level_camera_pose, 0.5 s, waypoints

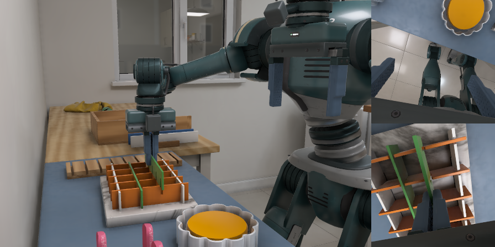R -82 236 789, 0 100 0, 96 0 28, 3. L 186 71 546, 0 100 0, -47 0 88, 110. Base. Camera 324, 0 19 98, 100 0 0
R479559447500600500596500528003 L547518387500600500453500588110 B500500500

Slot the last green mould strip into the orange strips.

R479566447500600500596500528000
